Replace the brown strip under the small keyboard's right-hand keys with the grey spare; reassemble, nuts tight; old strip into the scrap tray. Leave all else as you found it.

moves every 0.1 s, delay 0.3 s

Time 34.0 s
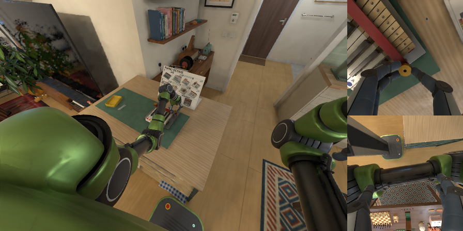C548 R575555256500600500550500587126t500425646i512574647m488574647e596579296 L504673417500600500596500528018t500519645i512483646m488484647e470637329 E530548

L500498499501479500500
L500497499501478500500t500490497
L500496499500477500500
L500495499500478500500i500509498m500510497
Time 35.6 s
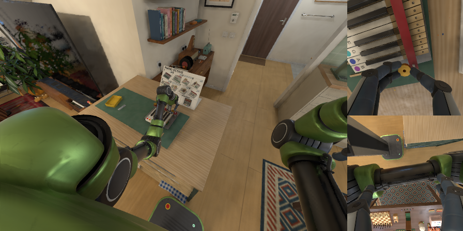C548 R575555256500600500550500587126t500425646i512574647m488574647e596579296 L497668412500600500578500563016t500518645i512484646m488485647e469642322 E530548

L443499462499505500500
L442499461499505500500
L442500461499505500500
L442502461499504501500
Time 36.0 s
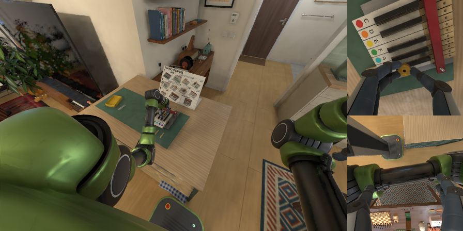C548 R575555256500600500550500587126t500425646i512574647m488574647e596579296 L477668400500600501581499559016t500518645i512484646m488485647e460650311 E530548

L444508463499504501500
L450516467499504501500
L463527475
L477535484500502500500
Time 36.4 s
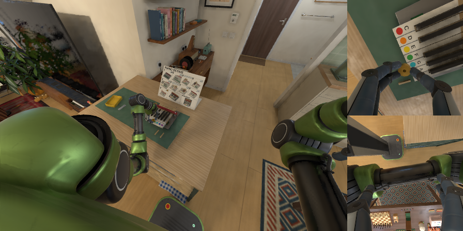C548 R575555256500600500550500587126t500425646i512574647m488574647e596580296 L459668388500600501583499555016t500518645i512484646m488485647e455653304 E530548

L489536492
L496531496
L499523498
L500516499
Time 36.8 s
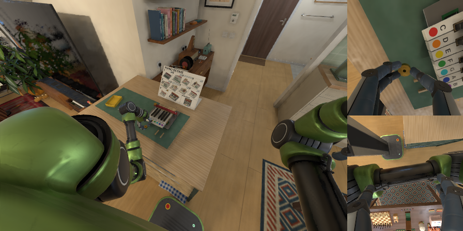C548 R575555256500600500550500587126t500425646i512574647m488574647e597580297 L447680380500600500585499552016t500518645i512484646m488485647e452656293 E530548

L500509499
hold
hold
hold
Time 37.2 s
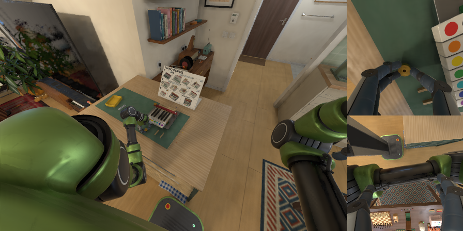C548 R575555256500600500550500587126t500425646i512574647m488574647e596580297 L446686380500600500585500552016t500518645i512484646m488485647e452657291 E530548

Lt500492497i500507498m500508497
Lt500497499i500502499m500503499
Lt500501500i500499500m500499500
Lt500502500i500498500m500498500
Lt500503500i500497500m500497500
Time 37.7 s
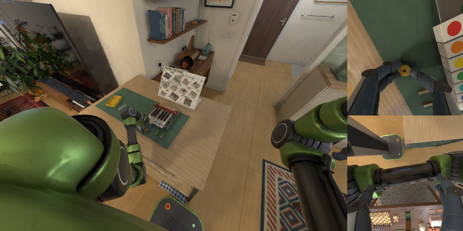C548 R575555256500600500550500587126t500425646i512574647m488574647e596580297 L447687380500600500585500552017t500518645i512484646m488485647e452657291 E530548

Lt500504500i500496500m500496500
Lt500503500
Lt500501500i500497500m500495500
Li500498500m500497500
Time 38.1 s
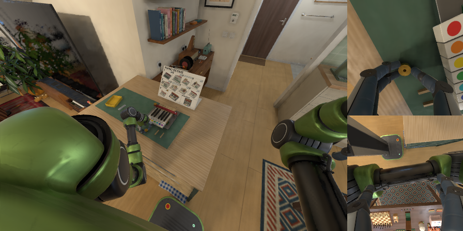C548 R575555256500600500550500587126t500425646i512574647m488574647e596580297 L447687380500600500585500552022t500521645i512481646m488482647e452657291 E530548

L500496499t500501501
L500492499i500499500
L501485499
L501478500
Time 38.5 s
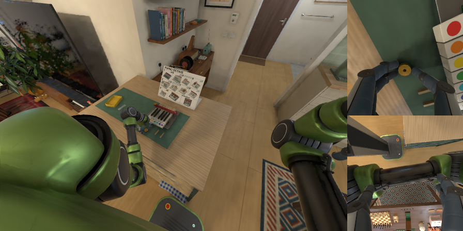C548 R575555256500600500550500587126t500425646i512574647m488574647e596580297 L447687380500600500585500552028t500523645i512478646m488478647e452657291 E530548

L502469504
L503462510
L508461525499499500500
L512466539499498500500
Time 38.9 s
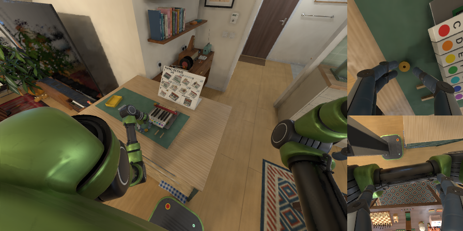C548 R575555256500600500550500587126t500425646i512574647m488574647e596580297 L447680380500600500585500552029t500524646i512478646m488477647e452656293 E530548

L516477553499497501500
L517488560500497501500
L519495562500497501500
L519497562501497500500
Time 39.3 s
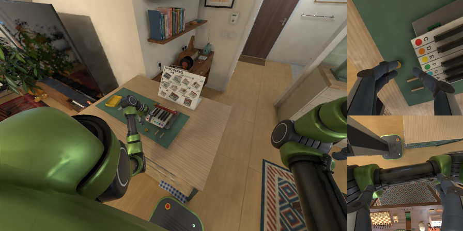C548 R575555256500600500550500587126t500425646i512574647m488574647e596580297 L449669390500600499585500553029t500524646i512477646m488477647e451653303 E530548

L518498561501497500500
L517498559501497500500
L516499553
L514499546501498501500
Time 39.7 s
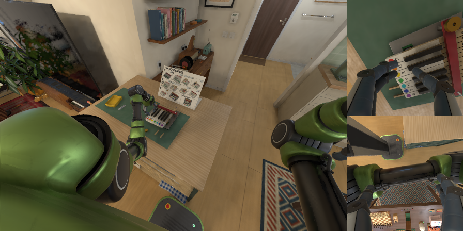C548 R575555256500600500550500587126t500425646i512574647m488574647e596579296 L456667414499600498582502557029t500524646i512477646m488477647e452641324 E530548

L511499536
L509498527
L505499515502499500500
L502499506
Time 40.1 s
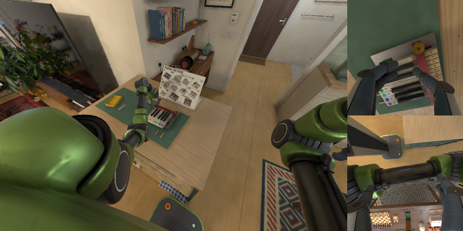C548 R575555256500600500550500587126t500425646i512574647m488574647e596579296 L461667430499600498581503559029t500524646i512477646m488477647e453631335 E530548

hold
hold
hold
L501506499t500496500i500504500m500504500
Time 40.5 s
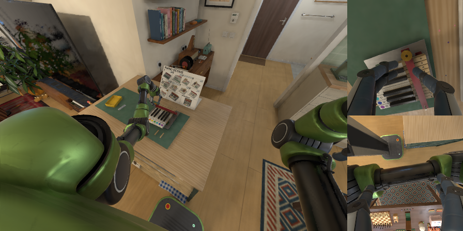C548 R575555256500600500550500587126t500425646i512574647m488574647e596579296 L462667436498600499580502559029t500524646i512477646m488477647e454625341 E530548

L501512499t500496499i500502500m500503499
L501516499t500496500i500503500m500504500
L499514499500501500500t500497499m500503499
L493509500t500495498i500504499m500504499
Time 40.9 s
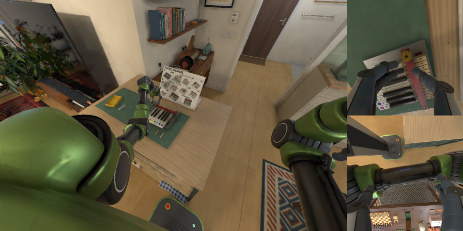C548 R575555256500600500550500587126t500425646i512574647m488574647e596579296 L463668436498600499580502559026t500522646i512479646m488479647e454625341 E530548

L486504503t500499500i500501500m500501500
L481501511t500501501m500499501
L481500519
L484498524m500499500
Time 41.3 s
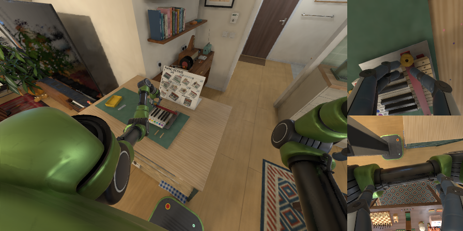C548 R575555256500600500550500587126t500425646i512574647m488574647e596579296 L461673437498600499581502559018t500517644i512482646m488483646e453625341 E530548

L491498522
L504498512t500495499
L515497501
L521498488t500499499
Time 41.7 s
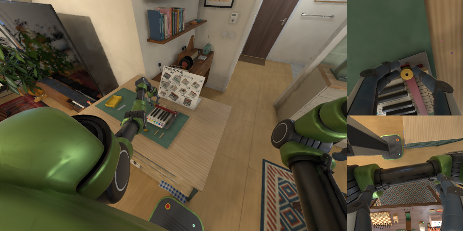C548 R575555256500600500550500587126t500425646i512574647m488574647e596579296 L455674444499600499581502559022t500521646i512482646m488481647e450614348 E530548

L522499478m500502500
L517499473t500501500m500507499
L508498474m500509498
L497498483i500506499m500504499
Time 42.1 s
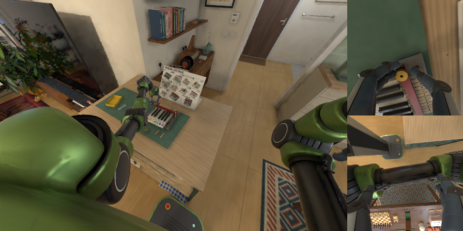C548 R575554256500600500550500587126t500425646i512574647m488574647e597579296 L461674443498600499581502559024t500519645i512481647m488475648e454618346 E530548

L487499495i500507499m500501500
L480499509i500503499m500499500
L480501518i500501500
L485499523t500498500i500499500m500499500
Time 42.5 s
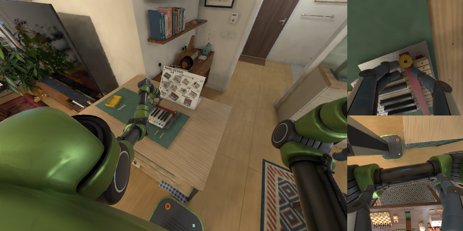C548 R575555256500600500550500587126t500425646i512574647m488574647e596579296 L461673437498600499581502559021t500520645i512480647m488483646e454625341 E530548

L492498521t500495499
L504497512t500494498
L515497501t500498499
L521499487
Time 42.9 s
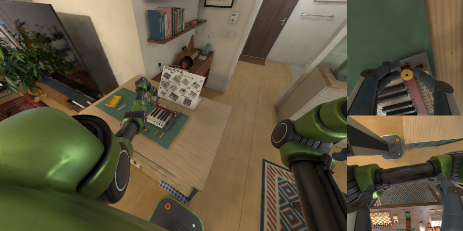C548 R575555256500600500550500587126t500425646i512574647m488574647e596579296 L456674443499600499581502559023t500522646i512482646m488482646e451617346 E530548

L523499478t500501501
L517499473m500506499
L508498475m500508498
L497498483i500506499m500504499
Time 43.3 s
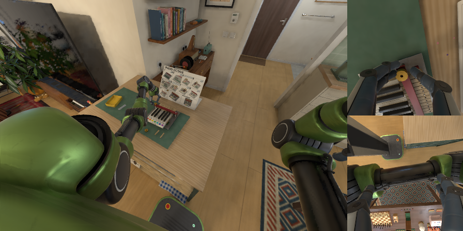C548 R575554256500600500550500587126t500425646i512574647m488574647e597579296 L460673444498600499581502559023t500519645i512482647m488475648e453614348 E530548

L487499495i500507499m500501500
L480499509i500503499
L480500518i500501500
L485498523t500498499i500499500
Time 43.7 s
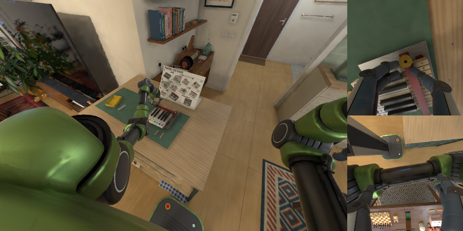C548 R575555256500600500550500587126t500425646i512574647m488574647e596579296 L461673437498600499581502559021t500520646i512481647m488482646e453625341 E530548

L492498521
L504498512t500494498
L515498501t500498499
L521499487
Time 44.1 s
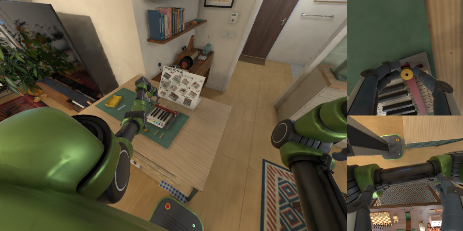C548 R575555256500600500550500587126t500425646i512574647m488574647e596579296 L455673444499600499581502559022t500521646i512482647m488482647e450614348 E530548

L523499478t500501500
L517499473m500506498
L508498475m500508498
L497498483i500506499m500504499
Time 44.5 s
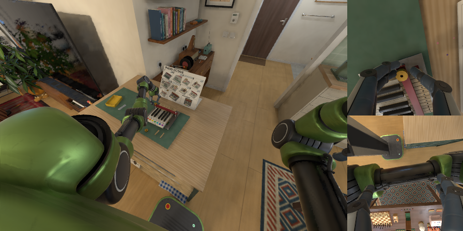C548 R575554256500600500550500587126t500425646i512574647m488574647e597579296 L460673444498600499581502559023t500519645i512482647m488475648e453614348 E530548

L487499495i500507498m500501500
L480499509i500503499m500499500
L480500518i500501500
L485498523i500499500
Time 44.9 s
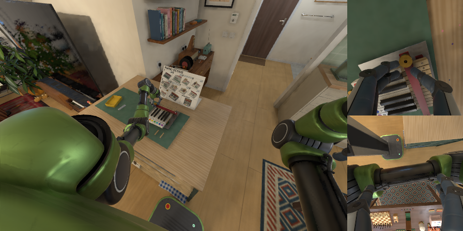C548 R575555256500600500550500587126t500425646i512574647m488574647e596579296 L461673437498600499581502559021t500519645i512480647m488483646e454625341 E530548

L492498521t500495499
L504498512t500494499
L515498501t500498500
L521499487
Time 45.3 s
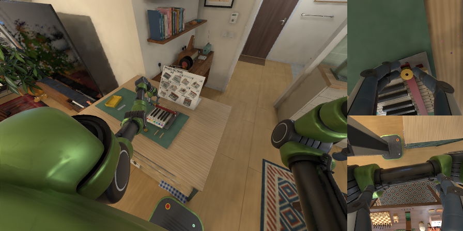C548 R575555256500600500550500587126t500425646i512574647m488574647e596579296 L456673443499600499581502559023t500522646i512482646m488482646e450617346 E530548

L523499478
L517499473t500501500m500506499
L508498475i500501500m500508498
L497498483i500506499m500504499
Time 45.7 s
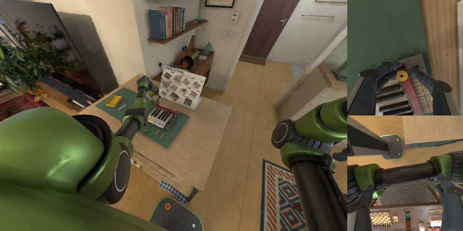C548 R575554256500600500550500587126t500425646i512574647m488574647e597579296 L460673444498600499581502559023t500519645i512482646m488475648e453614348 E530548

L487498495i500507499m500501500
L480499509i500503499
L480500518i500501500
L485499523t500498500i500499500
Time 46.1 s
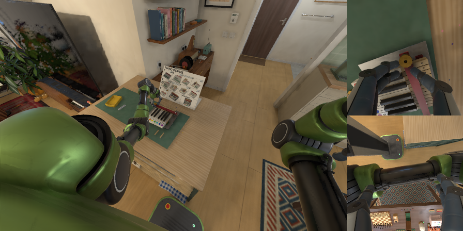C548 R575555256500600500550500587126t500425646i512574647m488574647e596579296 L461673437498600499581502559021t500520645i512480647m488482646e454625341 E530548

L492499521t500495499
L504498512t500494499
L515497501t500498500
L521498487
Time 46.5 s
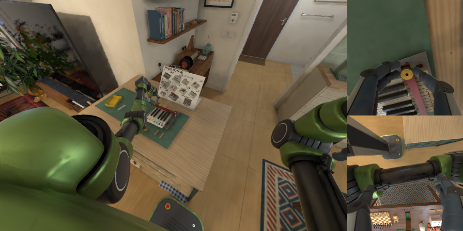C548 R575555256500600500550500587126t500425646i512574647m488574647e596579296 L456673443499600499581502559023t500522646i512482646m488482647e451617346 E530548

L523499478t500501500
L517499473
L509498474m500508498
L505498481i500506499m500504499
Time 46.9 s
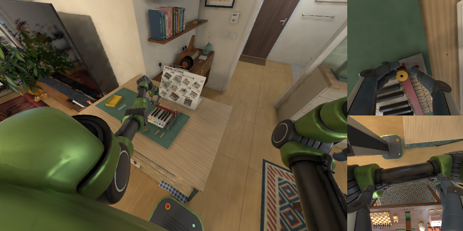C548 R575554256500600500550500587126t500425646i512574647m488574647e597579296 L460673444498600499581502559023t500519646i512482647m488475648e453614348 E530548

L502498490i500507499m500501500
Li500503499m500499500
Li500501500
Li500499500
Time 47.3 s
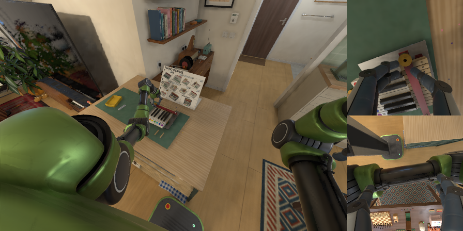C548 R575555256500600500550500587126t500425646i512574647m488574647e596579296 L463673437498600499581502559021t500520645i512480647m488483646e454625341 E530548

L499499498
L493499500
L486500503
L481500511
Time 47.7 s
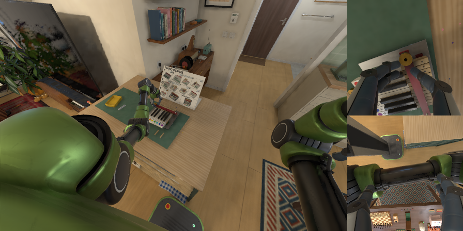C548 R575555256500600500550500587126t500425646i512574647m488574647e596579296 L463673437499600499581502559021t500520645i512482647m488482646e454626340 E530548

L480501518
L485499523
L491499522t500494499
L504497512t500494499
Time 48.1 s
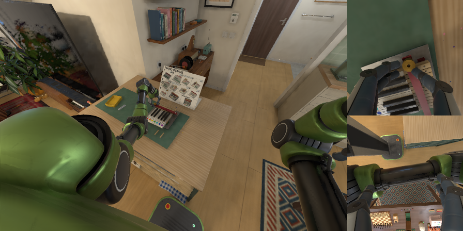C548 R575555256500600500550500587126t500425646i512574647m488574647e596579297 L459673439499600499581501558024t500523646i512482647m488481647e452624342 E530548

L514497501t500498500
L521499487
L522499478t500501500
L517499473m500506499
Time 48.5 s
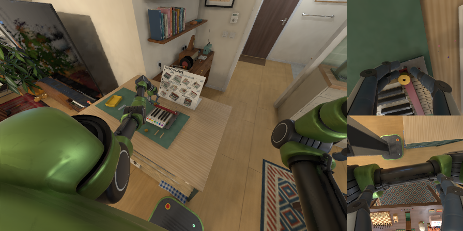C548 R575554256500600500550500587126t500425646i512574647m488574647e597579296 L457673445499600499581502559021t500519645i512482647m488480647e452613349 E530548

L508498475m500508499
L497498483i500506499m500504499
L487499495m500501500
L480499509m500499500
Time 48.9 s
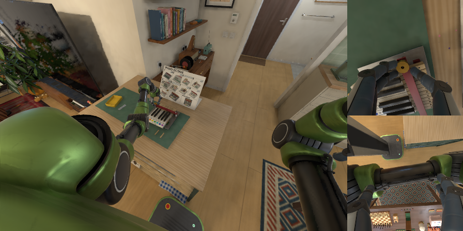C548 R575555256500600500550500587126t500425646i512574647m488574647e597579296 L462673440498600499581502559024t500520645i512476648m488480647e454621344 E530548

L480500518i500500499
L485498523
L492499521t500495499i500499500
L504498512t500494499
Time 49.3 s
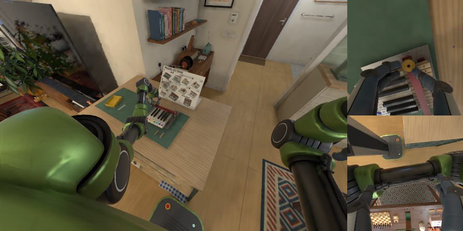C548 R575555256500600500550500587126t500425646i512574647m488574647e596579297 L458673439499600499581501558024t500523646i512482647m488482647e452624342 E530548

L515498501t500498500
L521498488
L522499478
L517499473m500506499
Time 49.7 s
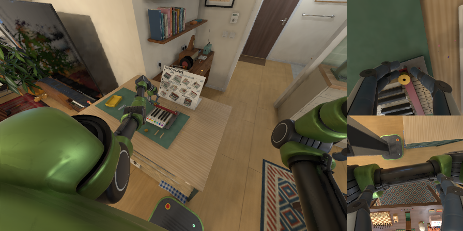C548 R575554256500600500550500587126t500425646i512574647m488574647e597579296 L457673445499600499581502559021t500519645i512481647m488480647e452613349 E530548

L508498474m500508498
L497498483i500506499m500504499
L487498495m500501500
L480499509
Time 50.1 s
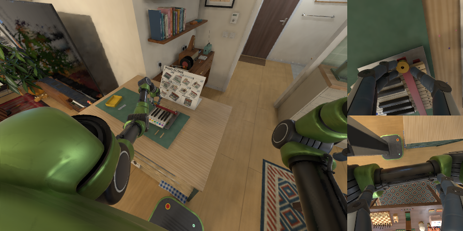C548 R575555256500600500550500587126t500425646i512574647m488574647e597579296 L462673440498600499581502559024t500519646i512476648m488480647e454621344 E530548

L480500518i500501500m500499500
L485499523
L492499522i500499500
L504498512t500494498
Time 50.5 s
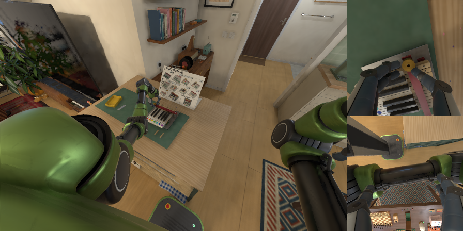C548 R575555256500600500550500587126t500425646i512574647m488574647e596579297 L458673439499600499581501558024t500523647i512482647m488482647e452624342 E530548

L514497501t500498499
L521499487
L522499478t500501500
L517499473m500506499
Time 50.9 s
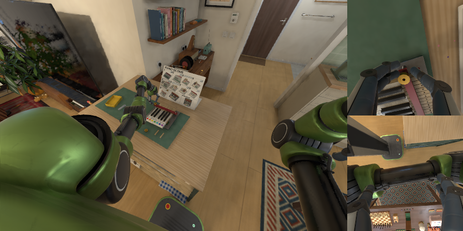C548 R575554256500600500550500587126t500425646i512574647m488574647e597579296 L457673446499600499581502559020t500519645i512481647m488481647e451612349 E530548

L508497475m500508498
L497498483i500506498m500504499
L487499495i500507498m500501500
L480500509i500503499
